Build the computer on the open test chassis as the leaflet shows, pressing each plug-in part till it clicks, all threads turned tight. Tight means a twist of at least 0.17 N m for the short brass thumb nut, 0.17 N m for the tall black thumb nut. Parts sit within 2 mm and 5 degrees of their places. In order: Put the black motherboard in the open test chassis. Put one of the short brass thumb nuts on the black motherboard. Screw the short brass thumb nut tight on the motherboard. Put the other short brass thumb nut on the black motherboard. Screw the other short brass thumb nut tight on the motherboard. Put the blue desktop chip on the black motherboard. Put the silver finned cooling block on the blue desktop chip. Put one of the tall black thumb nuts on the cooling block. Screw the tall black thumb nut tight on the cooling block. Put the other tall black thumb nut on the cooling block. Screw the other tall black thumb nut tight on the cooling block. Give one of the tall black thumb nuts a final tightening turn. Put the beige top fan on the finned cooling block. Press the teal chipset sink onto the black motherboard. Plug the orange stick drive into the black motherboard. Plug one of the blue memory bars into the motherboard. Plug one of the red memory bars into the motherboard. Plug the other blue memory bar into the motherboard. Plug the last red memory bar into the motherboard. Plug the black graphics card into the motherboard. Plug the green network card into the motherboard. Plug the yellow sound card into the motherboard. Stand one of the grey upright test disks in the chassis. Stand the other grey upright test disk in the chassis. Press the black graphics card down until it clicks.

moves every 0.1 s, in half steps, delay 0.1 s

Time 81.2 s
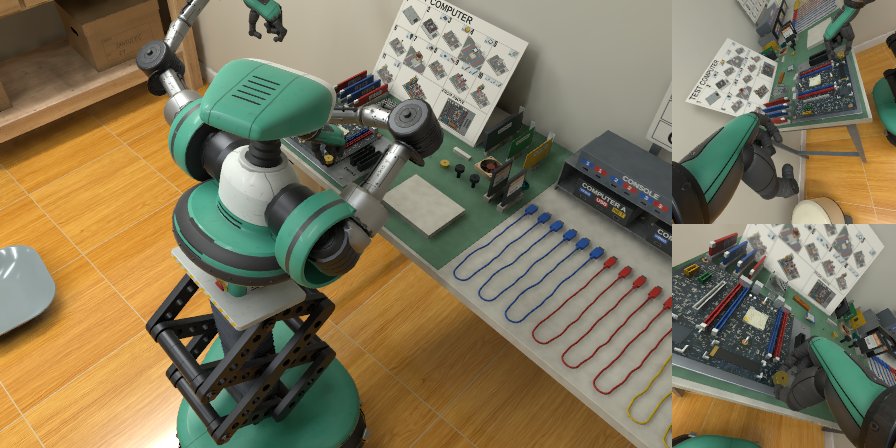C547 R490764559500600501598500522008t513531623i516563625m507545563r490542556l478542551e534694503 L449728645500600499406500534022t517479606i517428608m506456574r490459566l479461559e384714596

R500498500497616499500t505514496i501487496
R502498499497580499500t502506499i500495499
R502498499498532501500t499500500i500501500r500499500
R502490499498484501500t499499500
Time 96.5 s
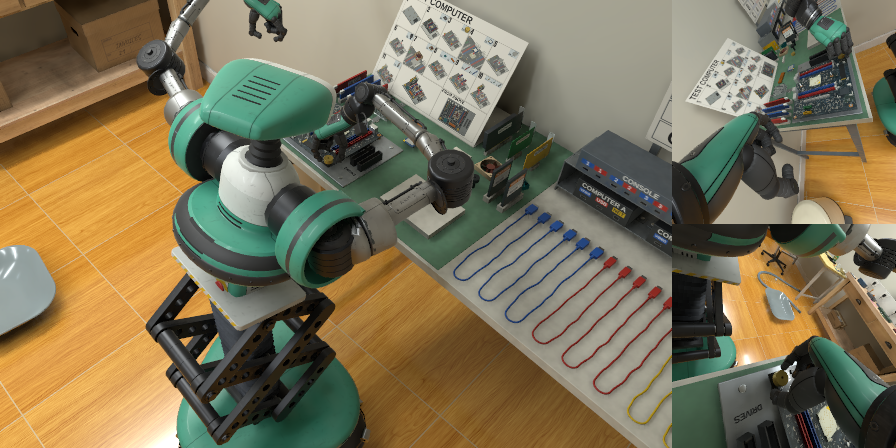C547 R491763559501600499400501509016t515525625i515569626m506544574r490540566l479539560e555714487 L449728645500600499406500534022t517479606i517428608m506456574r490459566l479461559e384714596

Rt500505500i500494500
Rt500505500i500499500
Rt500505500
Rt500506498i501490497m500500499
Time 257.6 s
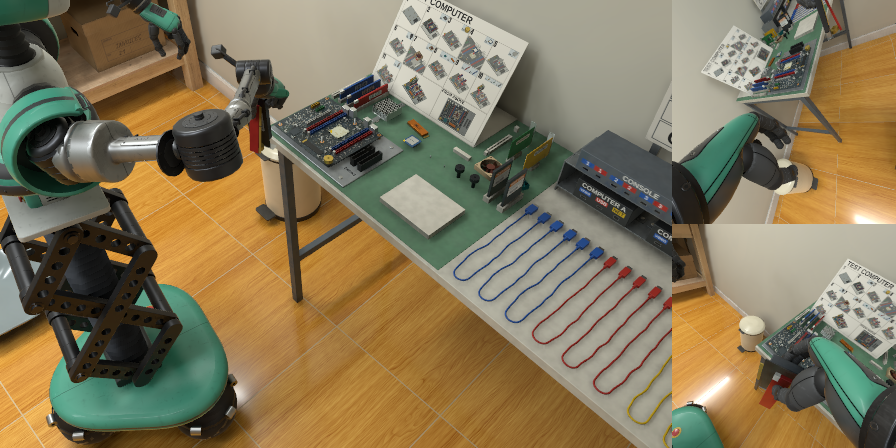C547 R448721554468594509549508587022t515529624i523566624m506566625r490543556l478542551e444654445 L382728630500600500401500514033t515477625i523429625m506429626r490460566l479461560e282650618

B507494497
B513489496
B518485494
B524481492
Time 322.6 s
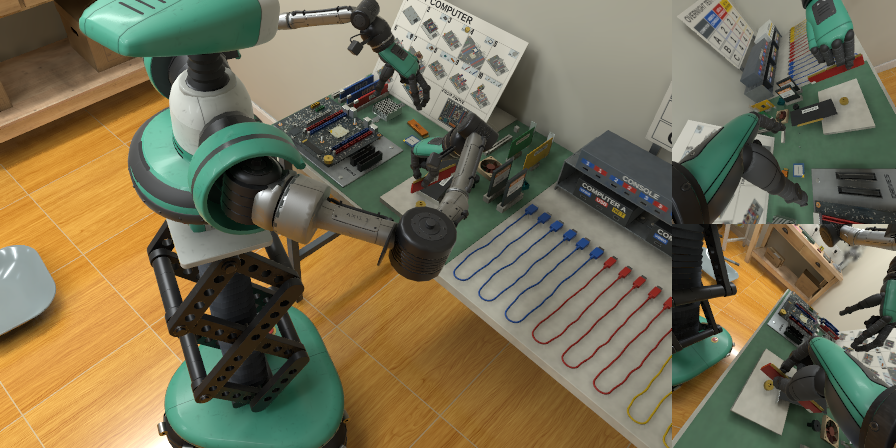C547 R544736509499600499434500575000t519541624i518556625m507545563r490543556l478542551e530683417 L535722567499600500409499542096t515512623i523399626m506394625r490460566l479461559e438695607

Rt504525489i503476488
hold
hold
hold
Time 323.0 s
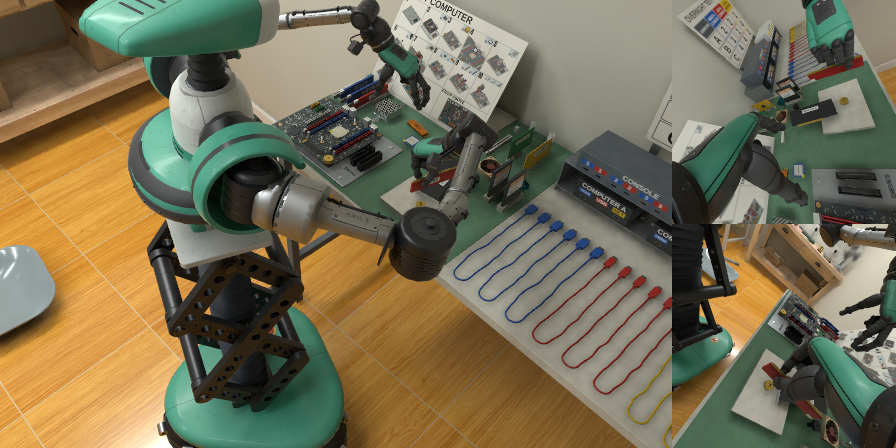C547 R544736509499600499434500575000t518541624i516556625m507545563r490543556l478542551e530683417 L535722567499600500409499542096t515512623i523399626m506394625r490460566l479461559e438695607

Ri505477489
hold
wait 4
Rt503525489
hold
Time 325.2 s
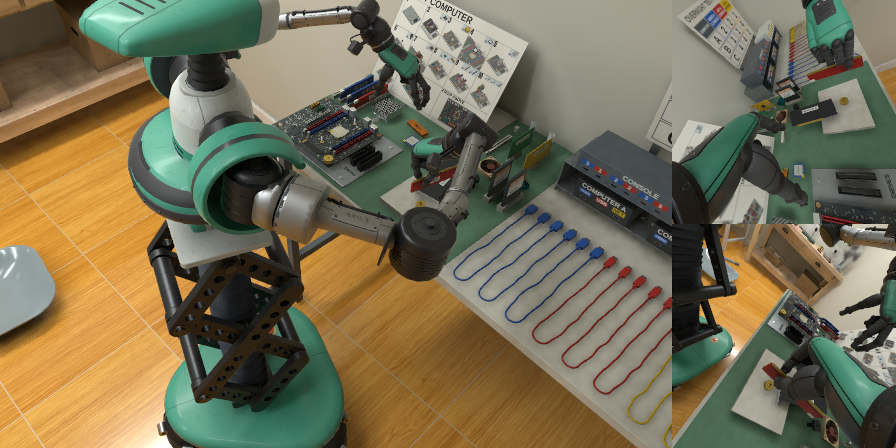C547 R544736509499600499434500575000t516542624i516557625m507545563r490543556l478542551e530683417 L535722567499600500409499542096t515512623i523399626m506394625r490460566l479461559e438695607

hold
hold
hold
hold
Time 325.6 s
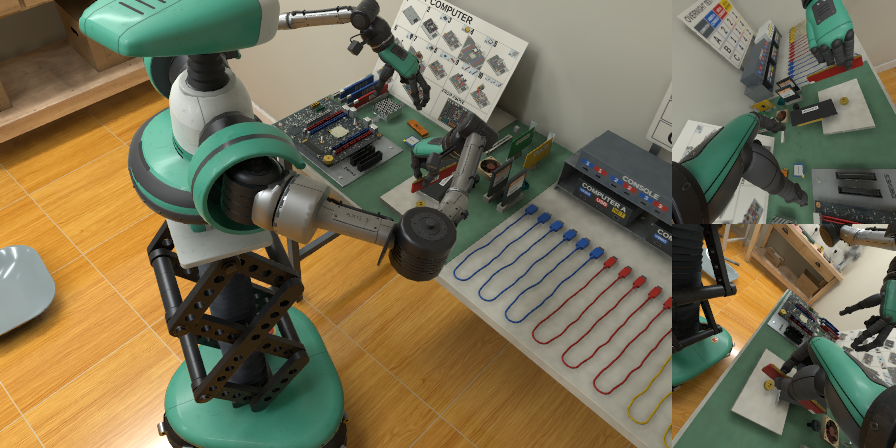C547 R544736509499600499434500575000t516542624i516557625m507545563r490543556l478542551e530683417 L535722567499600500409499542096t515512623i523399626m506394625r490460566l479461559e438695607

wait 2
Rt502522490i504477489
Rt502519492i504480491
Rt502517493i503482492
Rt503515494i502483493
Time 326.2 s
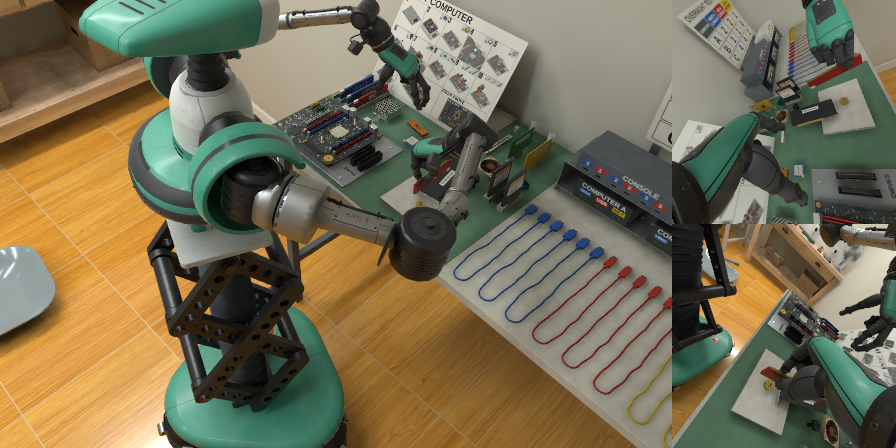C547 R544736509499600499434500575000t514541624i516556625m507545563r490543556l478542551e530683417 L535722567499600500409499542096t515512623i523399626m506394625r490460566l479461559e438695607

Rt503515495i503484494
Rt503514495i502485494
Ri502486494
Rt503514495
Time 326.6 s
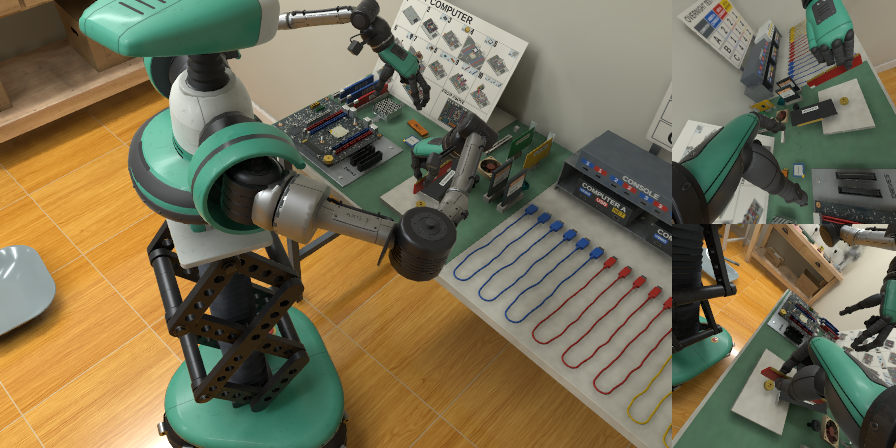C547 R544736509499600499434500575000t514541625i516556625m507545563r490543556l478542551e530683417 L535722567499600500409499542096t515512623i523399626m506394625r490460566l479461559e438695607

Rt503513495i502487495
hold
hold
hold
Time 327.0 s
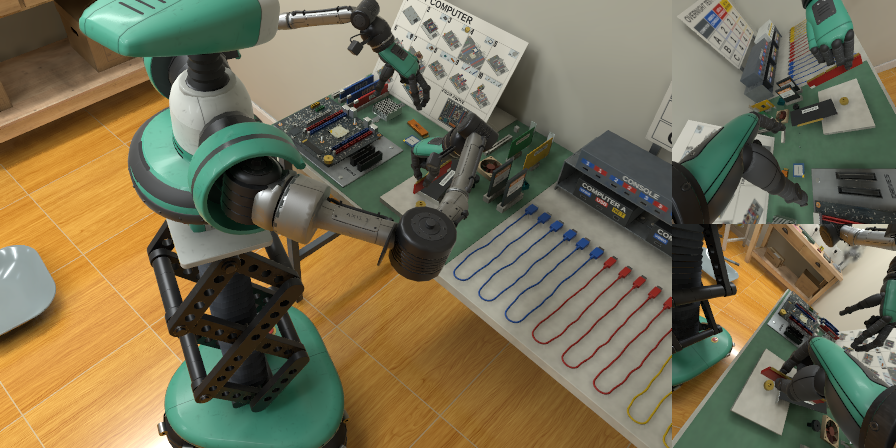C547 R544736509499600499434500575000t514541624i516556625m507545563r490543556l478542551e530683417 L535722567499600500409499542096t515512623i523399626m506394625r490460566l479461559e438695607

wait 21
Rt504512496
hold
hold
hold
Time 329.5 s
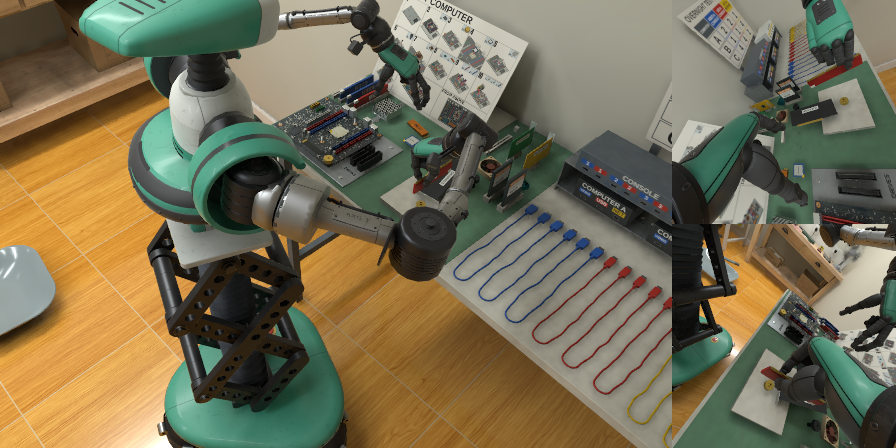C547 R544736509499600499434500575000t515541624i516556625m507545563r490543556l478542551e530683417 L535722567499600500409499542096t515512623i523399626m506394625r490460566l479461559e438695607

hold
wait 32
R498496501501500497500 Lt500491502i500502500m500505500
R496492501507500495500 Lt500485502i500507500m500510500
R494484502513498495500 Lt500485501i501508499m500512500
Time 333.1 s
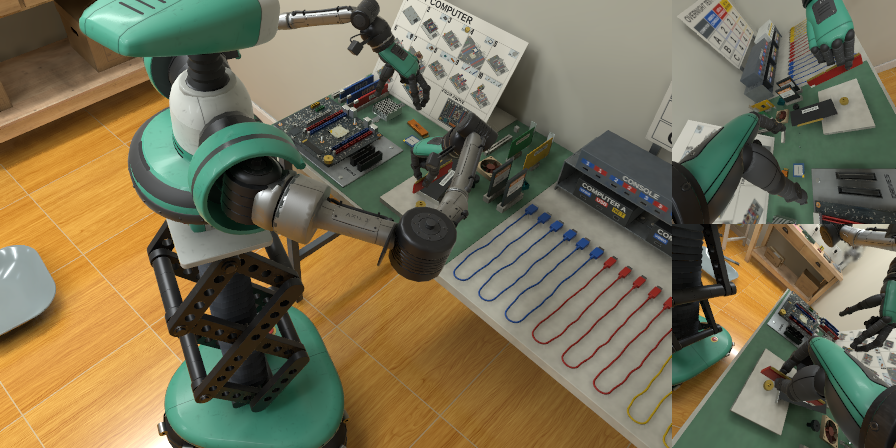C547 R544736509501600501434500575000t515541624i516556625m507545563r490543556l478542551e530683416 L535722567499600500409499542089t515504625i523403627m506398625r490460566l479461559e438695607

R491478504519496493500 Lt500489500m500512500
R489474506522496492500 Lt499491499i500507499m500512500
R488474507525496488500 Lt499489500i500511500m500512500
R489474506525496488500t502513496 L499498498496498501500t500488500i500513500m500512500
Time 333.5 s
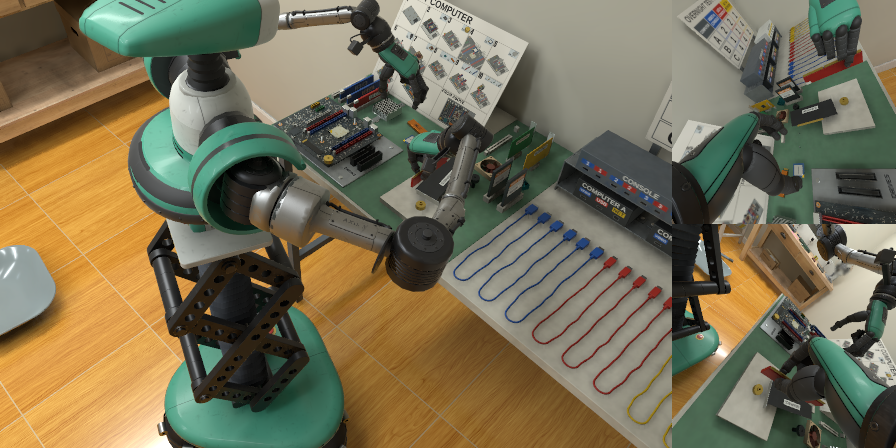C547 R542730511508598518432492573000t515540624i516556625m507545563r490543556l478542551e528684410 L535722567499600500409499542057t515488625i524416625m506416625r490460566l479461559e437695607

R487474505526496490500 L499496496493496503500t500489500i500512500m500512500
R488474507526496490500 L497492493489494506500t500491500i500512500m500512500
R488474507526496490500 L495488491484494508500t500491500i500512500m500512500
R489474506526496490500 L493484488477490513500t500491500i500511500m500511500
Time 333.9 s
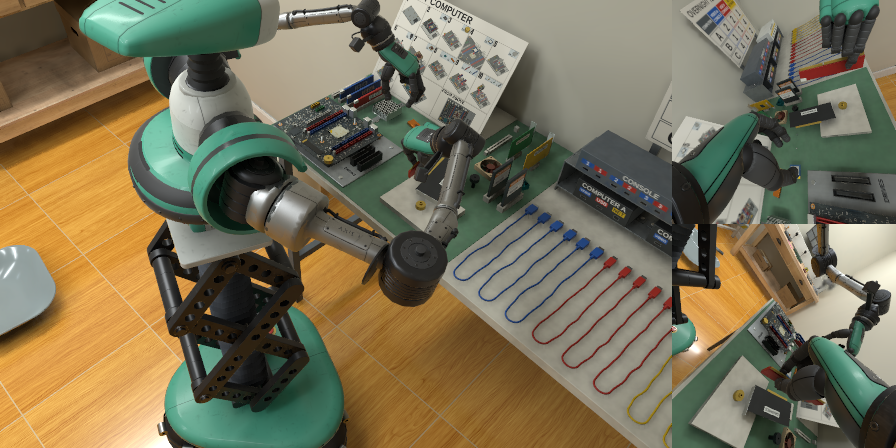C547 R540725513514592536429484568000t515541625i516556625m507545563r490543556l478542551e524685404 L534720565495599490408499539030t515476625i524431626m506431626r490460566l479461559e438695607

R489476506526494490500 L492482484471488515500t500497500i500505500m500506500
R488478507526494490500 L493480481470488516500t500496500i500503500m500503500
R488480507524496489500 L493480481468488516500t500497499i500502499m500502499
R488486509524496489500 L492480484468486516500t501490497i499506498m500505498r500500498l500500498
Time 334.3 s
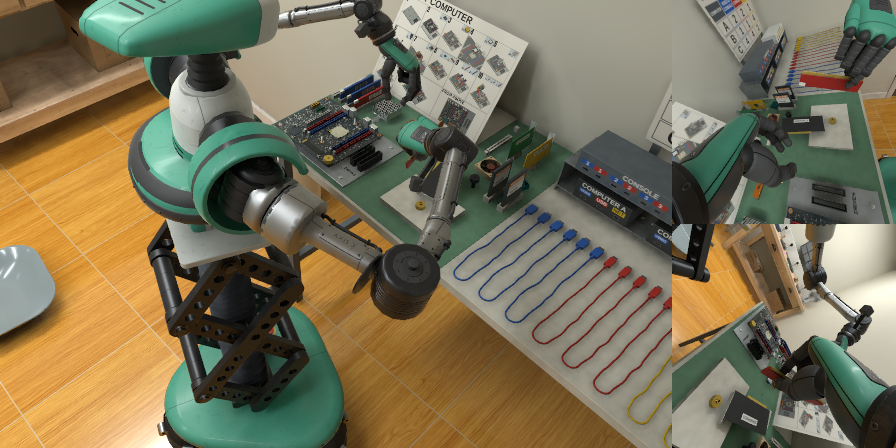C547 R538720515519584551426478563000t515541625i516556625m507545563r490543556l478542551e521686399 L532716561486595471405496532021t515472625i524436625m506436625r490460566l479461559e439696606

R488492509526496490500 L492480484470486516500t500498500i500501500m500501500r500500501l500501500
R486498509526496490500 L492482484470488516500t501493499i500503500m500503499r500500499l500500499
R486502508526496490500 L493484481468488516500t501489497i499505499m500505498r500500497l500500498
R486506508526494490500 L496490482468486516500t500503501i500498501m500498501r500500501l500500501
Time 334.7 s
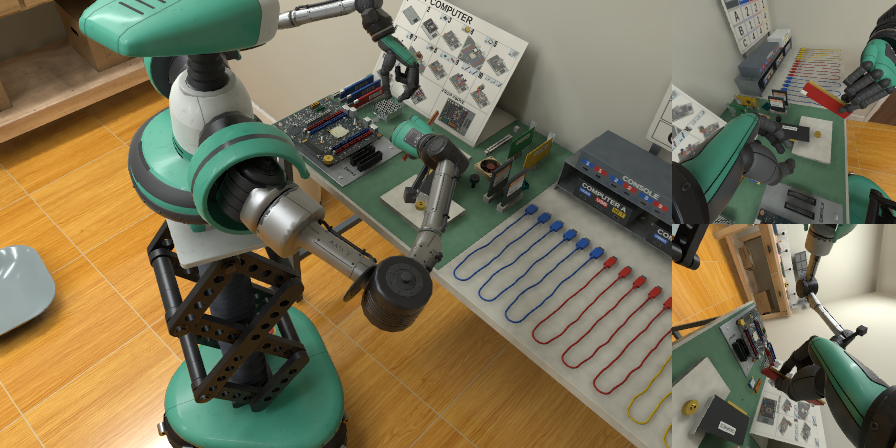C547 R536719517523572566422473557000t515541625i516556625m507545563r490543556l478542551e518690395 L530712557479584450403490524008t516463623i523440624m506440624r490460564l479461558e439697606

R486510509525494488500e485520489 L501494485470486516500
R486512509525496488500 L507502489470488516500i501495501r500500502
R486512509526496490500 L512508491470488516500r500500501
R486512509526496490500 L514512492470486516500
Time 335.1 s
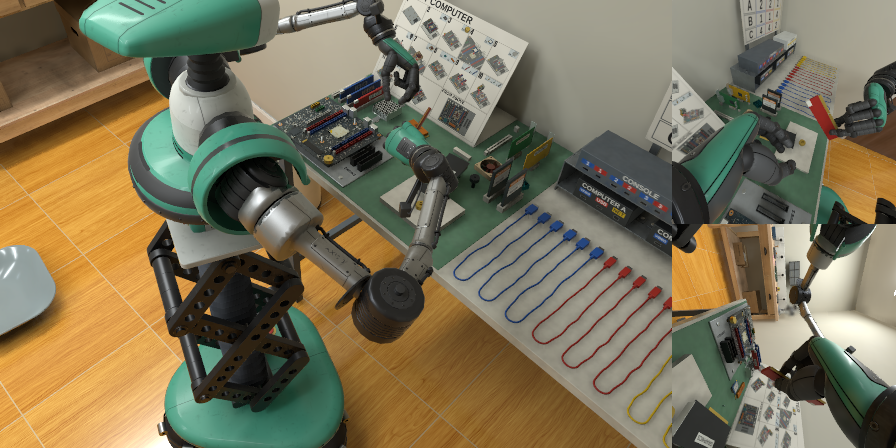C547 R533721520525557578418469549000t515541625i516556625m507545563r490543556l478542551e514695393 L531712554476568431403484518018t515470625i524436625m506436626r490460566l479461560e439700604

R486512509525496488500 L516516492468486516500
R485512510525496488500 L518518491468488516500
R485512510524494491500 L519518493470488516500e505516490
R486512509524494491500e472554511 L518516491470486516500
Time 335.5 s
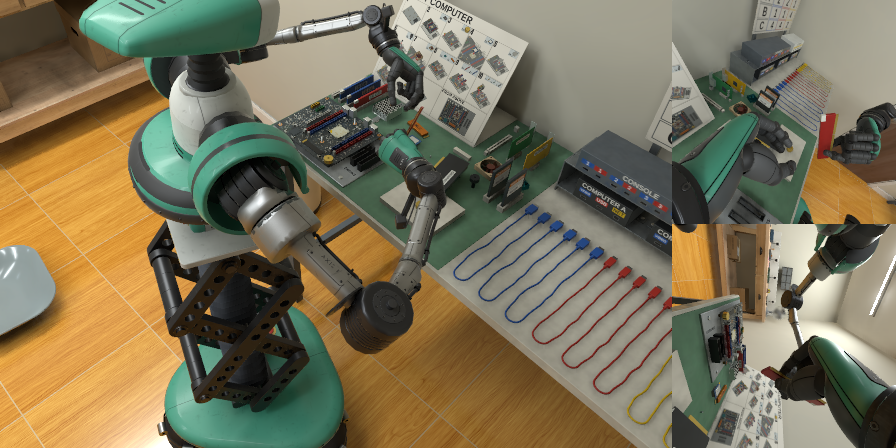C547 R530722522526540588415467540000t515541625i516556625m507545563r490543556l478542551e510703393 L535714551476548416404476514019t515470625i524436625m506436626r490460566l479461560e440704602

R489512511522496492500e469558514 L515516490470486516500
R492510507516498492500e473546512 L513514482470486516500
R493504505511498494500e482530509 L509508473471488515500
Re491516504 L501498457479490512500
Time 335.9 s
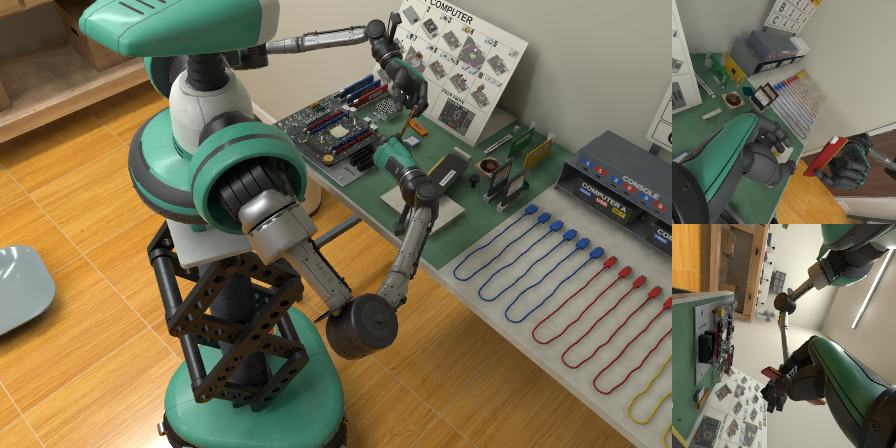C547 R528724524526527593412467534000t515541625i516556625m507545563r490543556l478542551e505712396 L538716546481524405407466511019t515470625i524436625m506436626r490460566l479461560e440709599

L493490447488494507500
R500500500 L491484454494498502500
L492488469
L496494484
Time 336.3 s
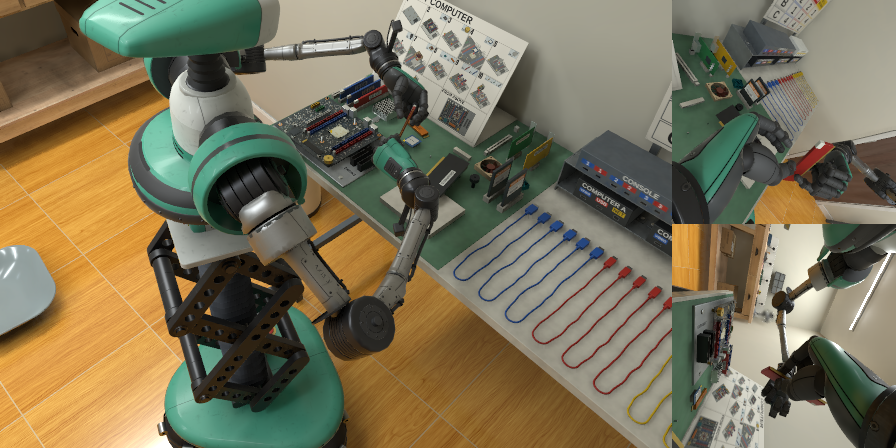C547 R528724524526527593412467534000t515541625i516556625m507545563r490543556l478542551e504713396 L536713538482520404407465511019t515470625i524436625m506436626r490460566l479461560e439710599

hold
hold
L499498496t500502500i500498500m500498500
L500496489502500499500t500504500i500497500m500496500
L502496482504502500500i500497500
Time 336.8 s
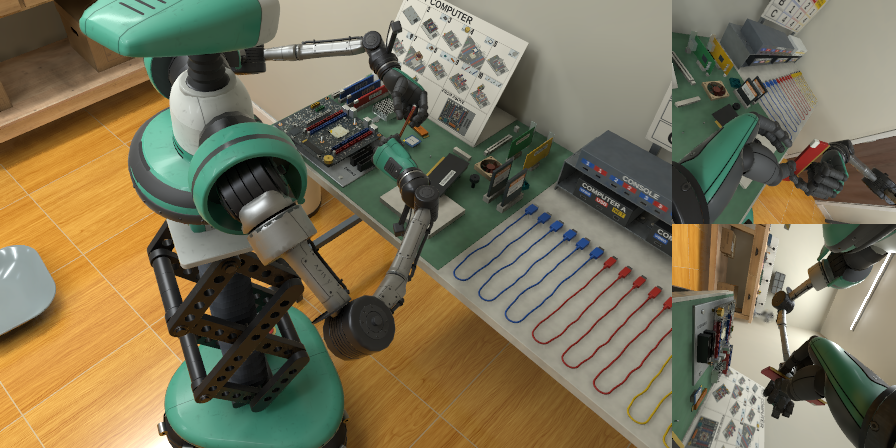C547 R528724524526527593412467534000t515541625i516556625m507545563r490543556l478542551e504713396 L536713537482520404407465510022t515472625i524434625m506435626r490460566l479461560e439710599

L502494478506502500500
L500494478506502500500
L499494481506502498500
L497494482
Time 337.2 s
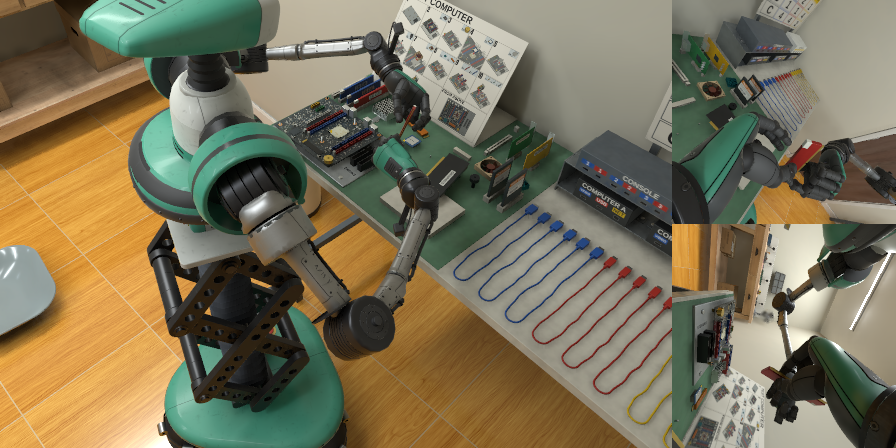C547 R528724524526527593412467534000t515541625i516556625m507545563r490543556l478542551e504713396 L536712532480524405407465511026t515474625i524433625m506432626r490460566l479461560e441710599

L496494482
L496494484
L497496486
L496496489
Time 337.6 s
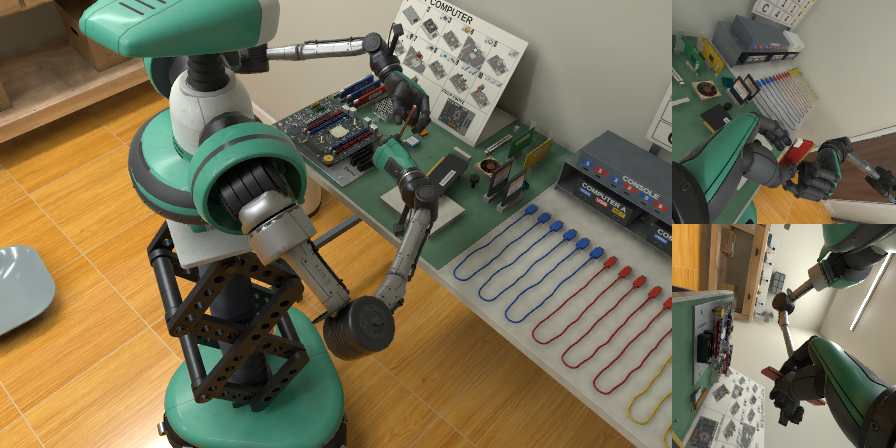C547 R528724524526527593412467534000t515541625i516556625m507545563r490543556l478542551e504713396 L536711529480525405407465510026t515474625i524433625m506432626r490460566l479461560e441710598

L496496491
hold
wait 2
L500498504
L497498508
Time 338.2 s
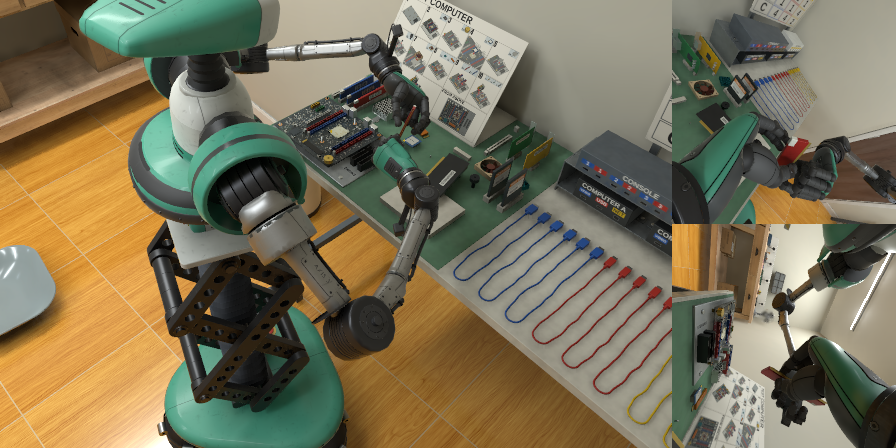C547 R528724524526527593412467534000t515541625i516556625m507545563r490543556l478542551e504713396 L535711528480525405407465510026t515474625i524433625m506432626r490460566l479461560e441710599

L497498510
L497498508
hold
hold
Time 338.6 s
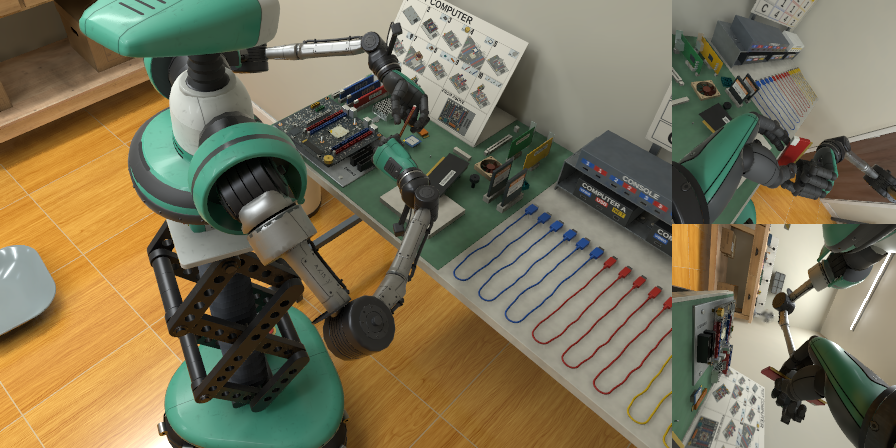C547 R528724524526527593412467534000t515541625i516556625m507545563r490543556l478542551e504713396 L535710530480525405407465510026t515474625i524433625m506432626r490460566l479461560e440709599

L500500500t500497500i500502500m500503500
Lt500494499i500501500m500502499r500500499
Lt501489497i499504499m500505498r500500498l500499498
Lt500498500i500501500m500501500r499500500l500499500
Lt500496499i500503499m500503499r500500499l500500499
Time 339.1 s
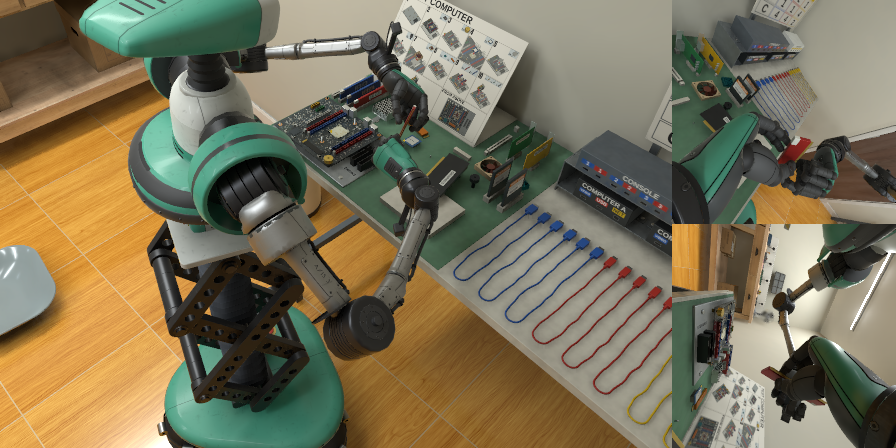C547 R528724524526527593412467534000t515541625i516556625m507545563r490543556l478542551e504713396 L535711530480525405407465510015t515467623i524436625m506437624r490460565l478461559e440709599

Lt499504502i500500501m500500501r500500501l500500501
Lt500498501i500503501m500504501
Li500503501
Lt500495500i500506500m500505500
Lt500495500i500507500m500506500
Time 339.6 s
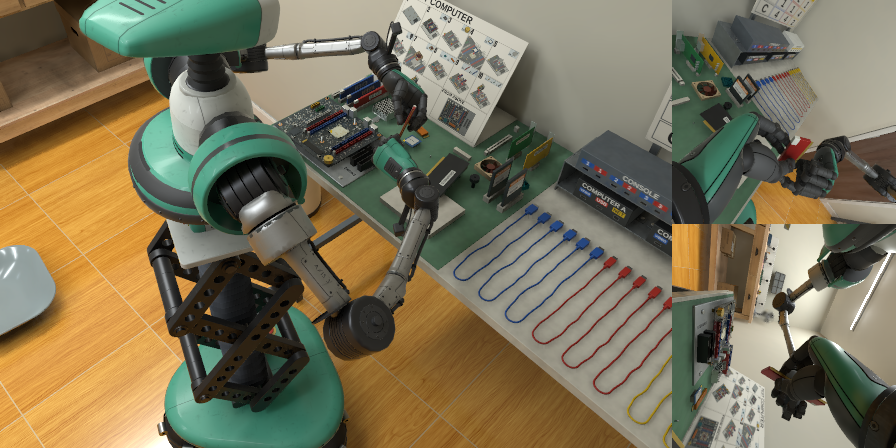C547 R528724524526527593412467534000t515541625i516556625m507545563r490543556l478542551e504713396 L535711530480525405407465510010t515465625i524439626m506440626r490460566l478461560e440709599

Lt500495500i500506500m500506500
Lt500495500i500507500m500506500
Lt500496499i500503499m500502499
Lt501490496i499504498m500505497r500500498l501500499
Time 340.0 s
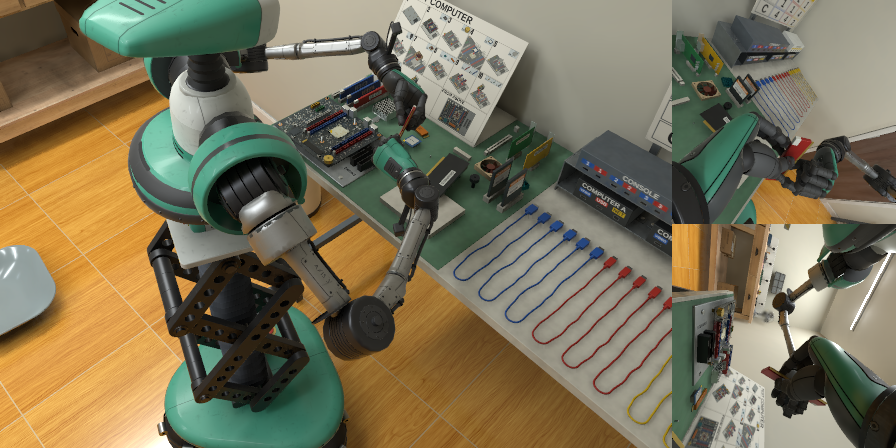C547 R528724524526527593412467534000t515541625i516556625m507545563r490543556l478542551e504713396 L535711530480525405407465510003t515463625i524446626m506444627r490460566l478461560e441709599

Lt501483493i498506496m500507495r500500497l501500497
Lt502482492i498508496m499508495
Lm499509496r500500497l501500497
Lt502483494r500500497l501500498
